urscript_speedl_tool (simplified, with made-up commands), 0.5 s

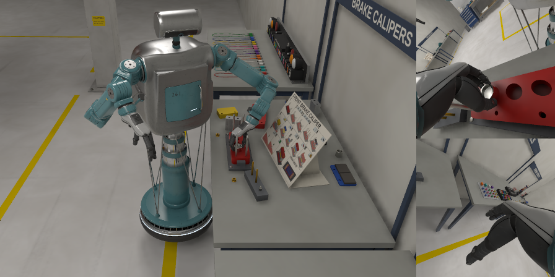R -221 757 1136, 0 100 0, 65 0 -76, 96, tips 15 -12 123, 21 106 124, 4 106 125. L 157 1009 1544, 0 100 -1, 86 0 50, 32, tips 16 -22 124, 24 -70 125, 5 -69 125. Base. Camera 1074, 1 53 85, 100 -1 0

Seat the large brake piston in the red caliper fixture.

right: speedl(in_tool([0.000, 0.000, 0.000, 0.00, 0.00, 0.00]), a=5)
right: rq_move(0)
right: set_thumb([0.000, 0.000, 0.000])
right: set_index([0.000, 0.000, 0.000])
right: set_middle([0.000, 0.000, 0.000])
left: speedl(in_tool([0.000, -0.001, -0.021, 0.00, 0.00, 0.00]), a=5)
left: rq_move(137)
left: set_thumb([0.000, 0.018, 0.000])
left: set_index([-0.001, -0.021, 0.001])
left: set_middle([0.002, -0.021, 0.002])
set_base([0.000, 0.000, 0.000])
